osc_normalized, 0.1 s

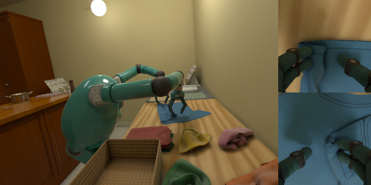R 529 -91 819, -9 2 -100, -99 -9 9, 41, tips 0 -29 145, 12 28 147, -12 28 147. L 481 225 812, -5 0 -100, 100 -6 -5, 41, tips 0 30 145, 12 -28 146, -12 -29 147. Base. Camera 301 -1035 1156, 0 98 -18, 99 -2 -12

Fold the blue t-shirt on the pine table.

[0.026, -0.003, 0.007, -0.004, -0.078, -0.013, 0.36, 0.000, 0.000, 0.000, 0.000, 0.000, 0.000, 0.000, 0.000, 0.000, 0.024, -0.004, 0.005, -0.011, -0.076, 0.000, 0.37, 0.000, 0.000, 0.000, 0.000, 0.000, 0.000, 0.000, 0.000, 0.000, 0.000, 0.000, 0.000]
